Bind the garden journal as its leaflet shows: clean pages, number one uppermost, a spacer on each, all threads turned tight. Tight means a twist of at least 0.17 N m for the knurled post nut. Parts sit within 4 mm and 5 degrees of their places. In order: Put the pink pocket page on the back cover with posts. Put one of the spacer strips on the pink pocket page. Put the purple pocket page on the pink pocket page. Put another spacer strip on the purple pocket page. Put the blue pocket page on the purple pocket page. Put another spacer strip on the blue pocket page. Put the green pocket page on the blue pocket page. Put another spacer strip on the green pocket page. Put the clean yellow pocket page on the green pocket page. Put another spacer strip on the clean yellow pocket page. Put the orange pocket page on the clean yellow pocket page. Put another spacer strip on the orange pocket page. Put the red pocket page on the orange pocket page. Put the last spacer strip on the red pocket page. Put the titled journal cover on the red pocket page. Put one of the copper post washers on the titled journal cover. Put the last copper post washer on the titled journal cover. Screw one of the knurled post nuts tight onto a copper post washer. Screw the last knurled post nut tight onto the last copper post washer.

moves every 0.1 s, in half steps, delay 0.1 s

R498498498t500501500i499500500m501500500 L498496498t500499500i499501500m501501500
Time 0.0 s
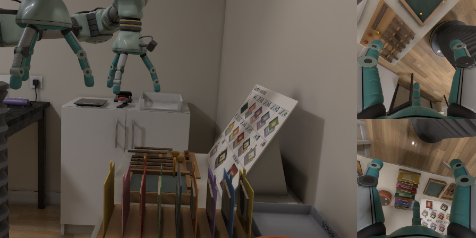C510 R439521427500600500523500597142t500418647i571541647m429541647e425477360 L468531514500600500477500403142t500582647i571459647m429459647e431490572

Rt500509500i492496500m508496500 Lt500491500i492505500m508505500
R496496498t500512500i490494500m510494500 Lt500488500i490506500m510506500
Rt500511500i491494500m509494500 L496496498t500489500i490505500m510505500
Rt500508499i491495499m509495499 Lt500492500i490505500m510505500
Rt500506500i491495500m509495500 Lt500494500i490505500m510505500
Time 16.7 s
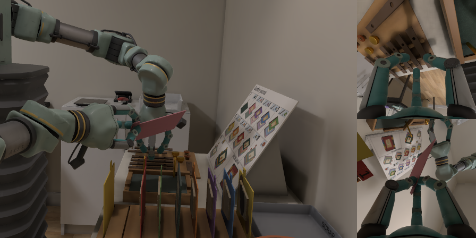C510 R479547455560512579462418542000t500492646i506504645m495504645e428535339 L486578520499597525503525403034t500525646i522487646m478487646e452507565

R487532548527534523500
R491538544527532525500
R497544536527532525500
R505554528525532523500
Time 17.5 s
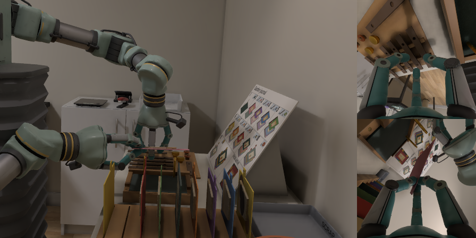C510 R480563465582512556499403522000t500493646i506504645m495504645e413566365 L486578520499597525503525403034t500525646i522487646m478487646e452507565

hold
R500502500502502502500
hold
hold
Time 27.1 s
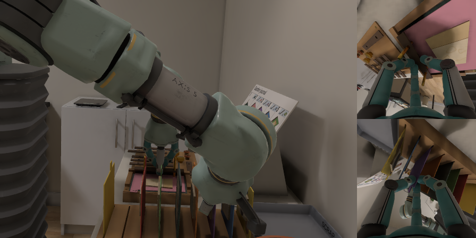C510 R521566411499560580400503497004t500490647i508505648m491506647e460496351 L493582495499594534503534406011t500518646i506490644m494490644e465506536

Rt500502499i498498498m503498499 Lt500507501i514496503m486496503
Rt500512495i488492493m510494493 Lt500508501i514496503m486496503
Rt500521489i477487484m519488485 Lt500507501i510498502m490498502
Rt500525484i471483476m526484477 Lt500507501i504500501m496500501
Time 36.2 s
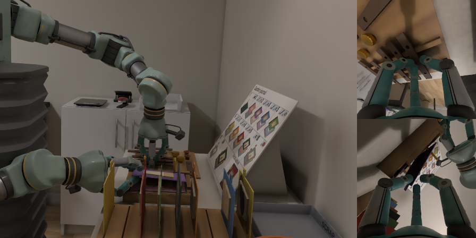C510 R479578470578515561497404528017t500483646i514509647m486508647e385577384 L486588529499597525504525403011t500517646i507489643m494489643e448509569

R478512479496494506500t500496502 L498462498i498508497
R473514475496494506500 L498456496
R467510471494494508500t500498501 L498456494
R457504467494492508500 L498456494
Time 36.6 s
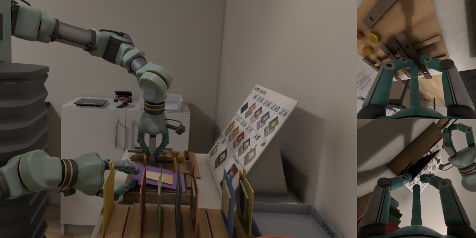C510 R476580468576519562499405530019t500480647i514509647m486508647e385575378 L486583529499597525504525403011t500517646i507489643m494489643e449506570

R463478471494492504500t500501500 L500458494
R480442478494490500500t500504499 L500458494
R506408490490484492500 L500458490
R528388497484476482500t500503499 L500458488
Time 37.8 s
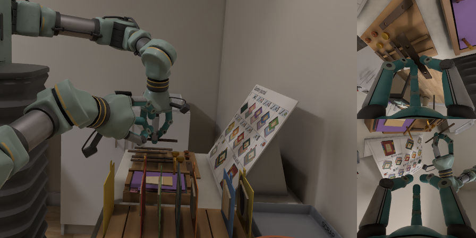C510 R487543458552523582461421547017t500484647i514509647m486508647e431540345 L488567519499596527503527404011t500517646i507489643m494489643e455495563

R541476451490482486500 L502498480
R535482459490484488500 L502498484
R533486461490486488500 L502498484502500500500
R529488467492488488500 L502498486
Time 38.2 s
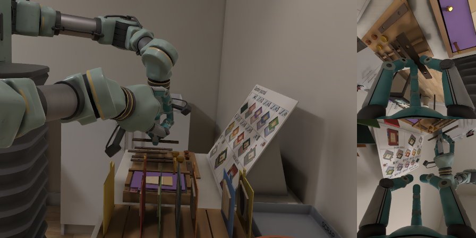C510 R495539448544525586448429547017t500484647i514509647m486508647e437517335 L489566515499596529502529404011t500517646i507489643m494489643e457494559

R525490469494490490500 L502498486
R521492474494490490500 L502496488
R521494474492490490500 L500496488
R521494476492490490500 L500496490502500498500
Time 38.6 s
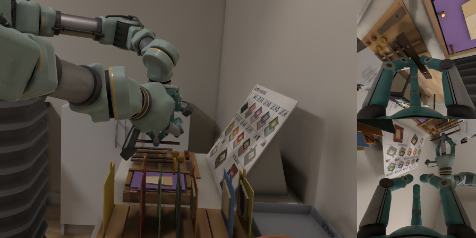C510 R500537443540526588440434546017t500484647i514509647m486508647e441500334 L489567512499595530502530405011t500517646i507489643m494489643e459494556

R521494476492488490500 L500498488
R529498467488484486500 L504498480504500500500e511506474
R539502455484476480500e533430531 L505498472e515508464
R543508451479470476500e533448533 L507498464504500500500e517508456
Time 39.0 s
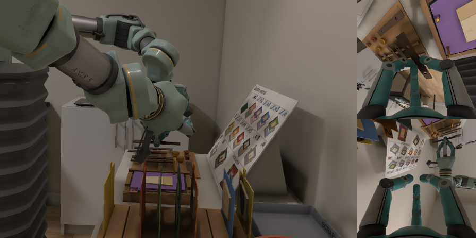C510 R505536438535528589433441545017t500484647i514509647m486508647e446486336 L490566509499595531503531405011t500517646i507489643m494489643e460494553

R541514453477468475500e533476531 L507498462504500500500
R537520459475466475500e533498529 L505498462504500500500
R537522461475468475500e531510527 L505498462504500500500
R537520463477468475500e531520527 L505498462504500500500
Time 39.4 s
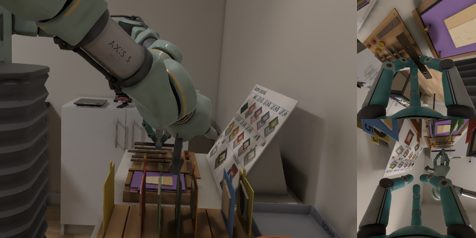C510 R512539429524534591418457538017t500484647i514509647m486508647e450479341 L492566503499594534503534406011t500517646i507489643m494489643e463495546

R537520461477468473500e531528527 L507500462504500500500
R537520463477468473500e533534529 L505506468504500500500
R537520461477468473500e535532533 L503514476
R537520463477468475500e537522541 L500516486502500500500
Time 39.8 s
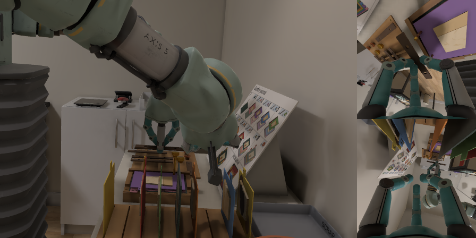C510 R519543422512544589406475525017t500484647i514509647m486508647e455483345 L493567496498593536503536407011t500517646i507489643m494489643e465495538

R537520463477468473500e543516549 L500512492
R535520465479468472500
R533524467479470474500
R525530475486478480500e533534545 Le500502498
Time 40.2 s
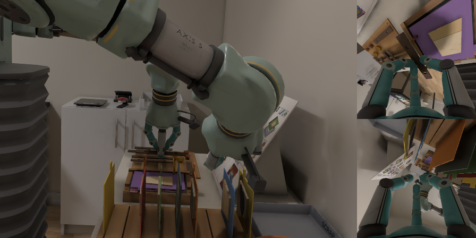C510 R526548415503554584401493508017t500484647i514509647m486508647e461486351 L494569494498593537503537407011t500517646i507489643m494489643e466497535

R514536486490486488500e523540533
R504534494
R498522498
hold
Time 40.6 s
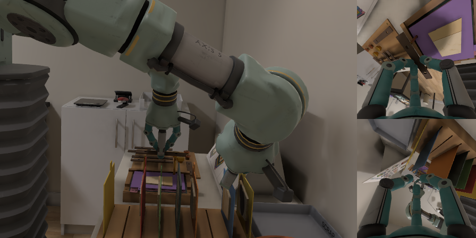C510 R529554411499560580400502497017t500484647i514509647m486508647e464491356 L494570494498593537503537407011t500517646i507489643m494489643e466497535

hold
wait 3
R496496504 L496498502
L496498504
hold
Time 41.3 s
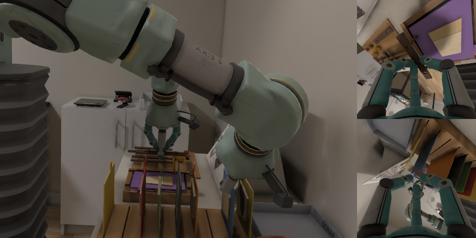C510 R529556411499560580400502497017t500484647i514509647m486508647e465492357 L494569494498593537503537407011t500517646i507489643m494489643e466497535

hold
R496496504
L498498502
hold
R494504502
R494524504 L496500502496500498500
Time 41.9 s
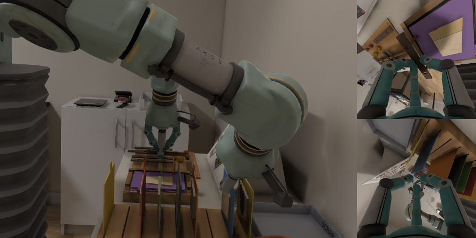C510 R529556412499560580400502497017t500484647i514509647m486508647e465492357 L493570494498593537503537407011t500517646i507489643m494489643e466497535

R494544504498498498500 L496502504494500498500
R496554504 L496506504
R496546502t500505500i495497500m504497500 L496510504496500500500
R496528502500500500500 L496514502
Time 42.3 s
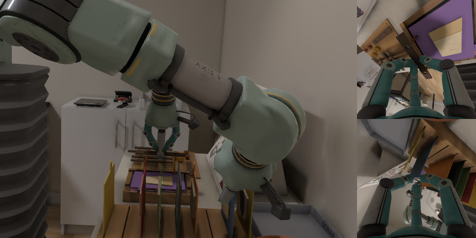C510 R529562412499560580400503496017t500484647i514509647m486508647e465496358 L493570494499594535503535406011t500517646i507489643m494489643e465498537

Rt500505500i495497500m505497500 L496520502
Rt500505500i495497500m505497500 L498532500
Rt500505500i495497500m505497500 L498542502
Rt500500499i495496500m503498500 L498546502
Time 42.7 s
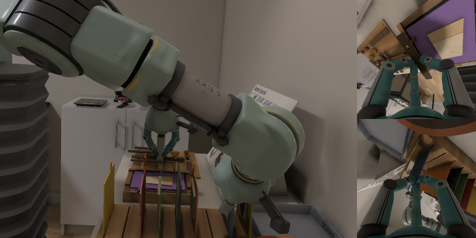C510 R529566412499560580400503496006t500489647i509506647m490506647e466499359 L493574494499594534503534406012t500517646i507489643m494489643e465501537

Rt500507496i491494494m509494494 L496538502t500490496i497506497m503506497
Rt500516490i481488485m519489485 Lt500496498i502502500m498502500
Rt500524484i474484476m527484476 Lt500505499i510498502m490498502
Rt500523485 Lt500509500i513496503m486496503
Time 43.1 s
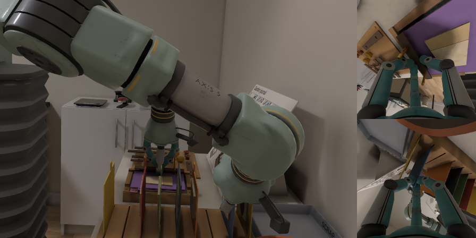C510 R529566412499560580400503496000t500490646i506504646m494504646e466499359 L493581494499594534503534406012t500517646i507489643m493489643e465505536

Rt500522486i475485477 Lt500509501i514496503m486496503
Ri475485478m525485479 Lt500508502i508499502m491499502
Lt500508502m496501501
hold
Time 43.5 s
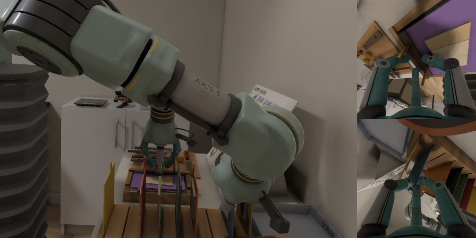C510 R529566412499560580400503496000t500491646i505503646m494503645e466499359 L493581495499594534503534406032t500522645i521486646m479486646e465505536

R496490502 Lt500508502
R496468502
R496442504 L498498502t500507503
R496414512 Lt500507503
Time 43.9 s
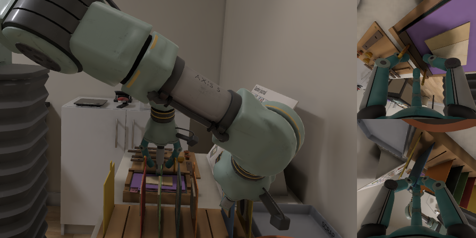C510 R529563412499560580400503496000t500491646i505503646m494503645e466498359 L493581494499594534503534406035t500524645i522487647m478487647e465505536

R493400526502502502500 L498492502t500507503
R489394540506508506500e492438486 L498476500e502496496
R481402548512516512500 L496456506t500506502e500476510
R477420543518524520500 L492438522t500501500
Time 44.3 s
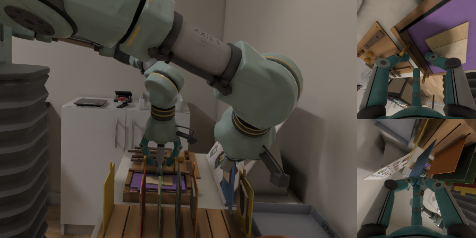C510 R528547416500559581400501499000t500491646i505503646m494503645e464488355 L493579494499594534503534406039t500530648i522487647m478487647e465505536

R471436533525528523500 L489436548498500498500t500496499
R471446525527530525500 L484456580496500500500t500495499
R471446525527532525500 L480478604494500500500t500496499
R471448525527532525500 L477494621
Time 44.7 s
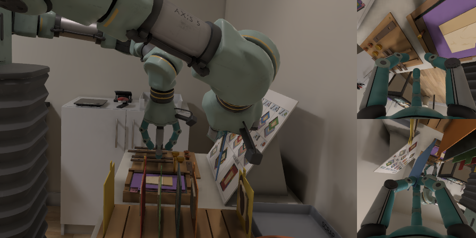C510 R524536422507548588402486515000t500491646i505503646m494503645e458483349 L492570503499595532503532405036t500527647i522487647m478487647e463498544

R471450527527532525500 L477496623494500500500t500499499
R471450525527532525500 L477496623494500500500
R469452525527532525500 L477502617494500500500e438502595
R463458527527532525500 L478516607494500500500e440514581
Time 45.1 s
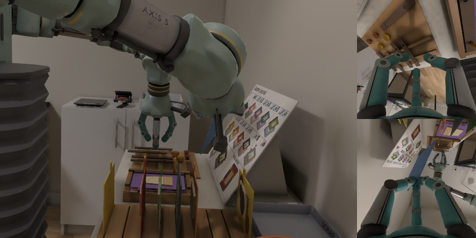C510 R520527426518535592410468530000t500491646i505503646m494503645e451482341 L488569524499596529503529404035t500526646i522487647m478487647e454496564

R457472535527532525500 L482532586494500500500e447524563
R449488545527532525500 L489538554494500500500e467530535
R445506551527530523500 L495536526
R443518549522526521500 L498522508498500500500
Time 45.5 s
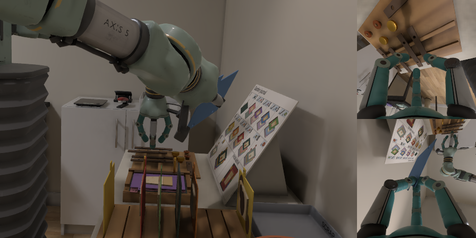C510 R513523433531524592423450540000t500491646i505503646m494503645e445485336 L486575538499597525503525403035t500526646i522487647m478487647e445499576

R445526545518524518500 L498512502
R447528543516520516500 L498504500
R449532543514518514500
R451532541514516514500
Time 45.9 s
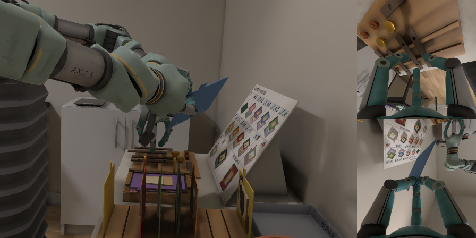C510 R505527441542518589435437543000t500491646i505503646m494503645e441497333 L486577538499597525503525403035t500526646i522487647m478487647e444501577

R451532541514516514500
R449532543514518514500
R439540553518522518500e467640539
R427548566522528519500e457662559
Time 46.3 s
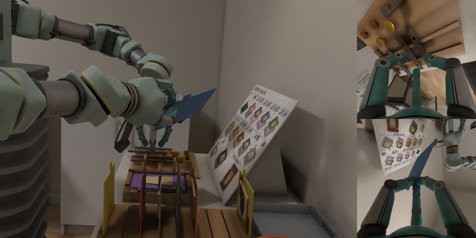C510 R497533448549515586445428544000t500491646i505503646m494503645e436516335 L486578538499597525503525403035t500526646i522487647m478487647e444501577

R418556572527532523500
R416558574527534523500
R425560566527534525500
R437562557527534525500
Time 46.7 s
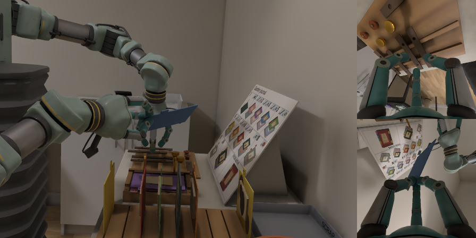C510 R484543460562511578464416540000t500491646i505503646m494503645e427545347 L486578538499597525503525403035t500526646i522487647m478487647e444501577

R459564541527534525500
R475566527527534525500
R496568510525532525500
R510564500525530523500
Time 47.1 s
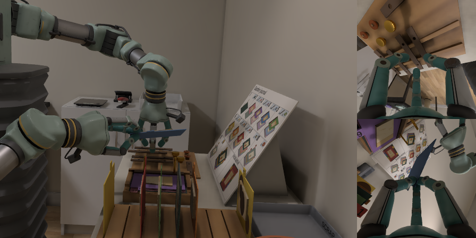C510 R478555467575510565485406531000t500491646i505503646m494503645e408568365 L486578538499597525503525403035t500526646i522487647m478487647e444501577

R516552494520524520500
R514538492514518514500
R508520494508512508500
R504510496
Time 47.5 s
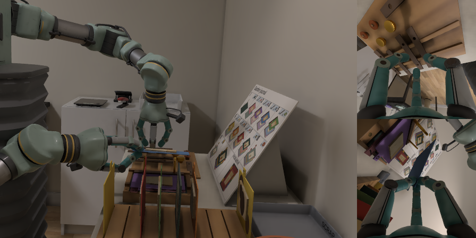C510 R480564466582512556499402521000t500491646i505503646m494503645e394575376 L486578538499597525503525403035t500526646i522487647m478487647e444501577

R500502498502504502500
hold
hold
hold
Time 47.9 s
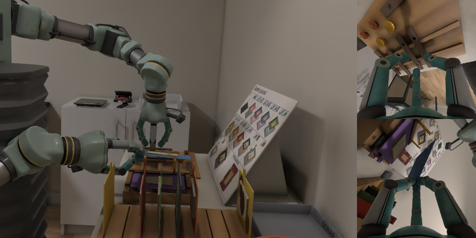C510 R481565466583512554501402520000t500491646i505503646m494503645e392576379 L486578538499597525503525403035t500526646i522487647m478487647e444501577

hold
hold
hold
R500498496 L498496498
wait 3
R496502506500494498500 L498512496
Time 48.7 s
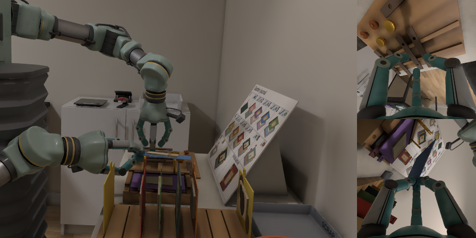C510 R481565465583512554501402520000t500491646i505503646m494503645e392575378 L486577538499597525503525403035t500526646i522487647m478487647e444501577

R492506514500490496500 L498528496
R490510520502486496500 L498542498
R490512520502486496500 L498544498500500498500
R492510514500490496500 L498538498
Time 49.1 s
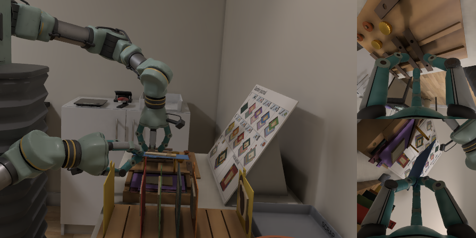C510 R480566468580511559499402520000t500491646i505503646m494503645e393575377 L486583538499597525503525403035t500526646i522487647m478487647e444504576

R496510508 L498530498t500496500i496503500m504502500
R496512502 L498516500t500490500i495503500m505503500
R498514500 Lt500493500i495503500m505503500
R498522500498500500500 Lt500495500i495503500m505503500
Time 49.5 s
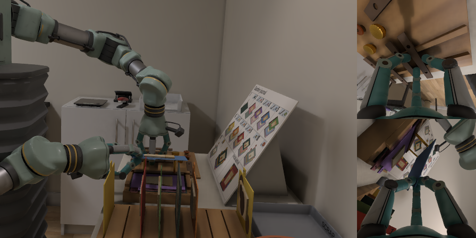C510 R479569470578510561496402520000t500491646i505503646m494503645e394575377 L486588538500597525503525403026t500520647i519489647m481489647e444507575

R498532500494500500500 Lt500501500i495503500m505503500
R498538502492500500500e500500502 Lt500495498i494504497m506504497
R498540502490500500500t500517490i480488484m520488485 Lt500487494i485509491m515509491
R498528500t500506498i493496496m507496496 Lt500480490i478513485m522513485
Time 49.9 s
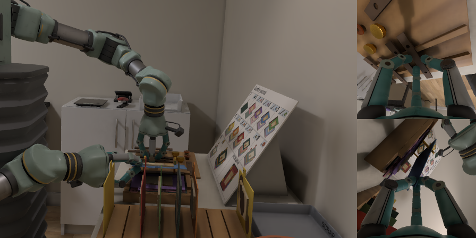C510 R479574470578512561497403523000t500491646i505503646m494503645e392575377 L486588538500597525503525403020t500519647i515490646m485490647e444507575

Rt500499500i501500500m499500500 Lt500483491i483512488m517512488
Rt500498500i502501500m498501500 Lt500484492i489512491m511512491
Rt500497499i502501499m498501499 Lt500485493i492511493m509512493
Rt500497499i503502499m497502499
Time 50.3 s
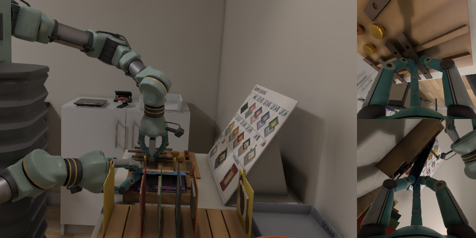C510 R479577470578513561497403525003t500488646i507505646m492505646e392575377 L486588538500597525503525403011t500516646i506490643m494490643e444508575

Rt500494500i506503500m495503500 Lm508511493
Ri506503501m495503501 Lt500486494i493511494
Ri505502501m496502501 Lt500487494m507511494
Li494510495m506510494
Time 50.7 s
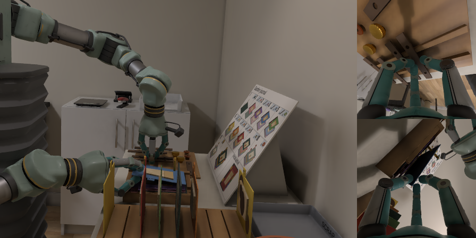C510 R479577470578513561497403525015t500483646i512508646m488507646e392575377 L486588538500597525503525403011t500517646i506490643m494490643e444508575

R498498498 L498494498t500487494m506510495
R490502490498498502500 L498480498t500488494i495510495m505510495
R482506480496496504500 L498464498t500488495i495509496
R475508475494494506500 L500452496i496509496m504509496
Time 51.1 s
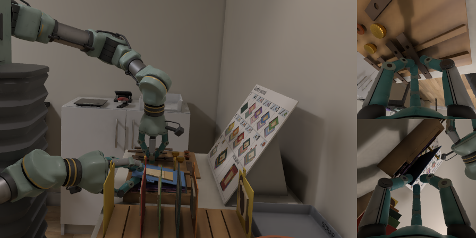C510 R479578469578514561497403526017t500482646i514508646m486508646e392575377 L486586538500597525503525403011t500517646i506490643m494490643e444507575

R471506473494492506500 L498448494t500489495
R467494473494492508500 L500446492
R463476473492490508500 L498446490t500489495i497508496m503509496
R472448483488484498500t500501500 L500446488i497508497
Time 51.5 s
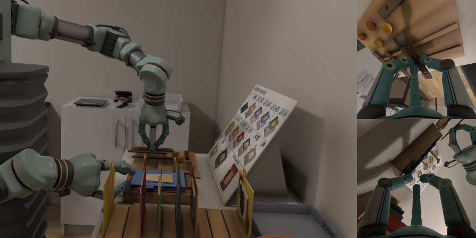C510 R474579465575520564500404529017t500482646i514508646m486508646e392572369 L486578537500597525503525403011t500517646i506490643m494490643e444502576

R486428492486478488500 L500450484t500490496i498508497m503508497
R496420502482472478500 L503454476
R500424504479468474500 L503460468502498502500
R500428502477466473500 L505468460504500502500m503508497
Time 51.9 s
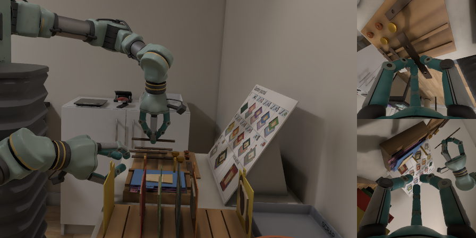C510 R471567464567521571489408538017t500483646i514508646m486508646e402565359 L486570534500597525503525403011t500517646i507490643m494490644e446497575

R502432496477466473500 L505478454
R508434482477466473500 L507486450504500500500
R515438468477466473500 L507494448504500500500t500491496i498507497m502508497
R523442447477466473500 L507496448506500500500
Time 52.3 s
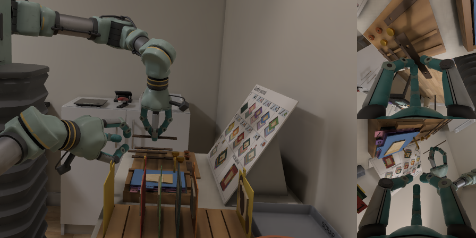C510 R472556463555521580466417545017t500483646i514508646m486508646e419552350 L488566526499596527503527404011t500517646i507490643m494490644e451494569

R530446431479466472500 L507498450i499507498m501507497
R534454423481470474500 L505496454504500500500
R534460421484474478500 L505496462504500500500i498507498m502508497
R530466427484476480500 L503498466e519508464
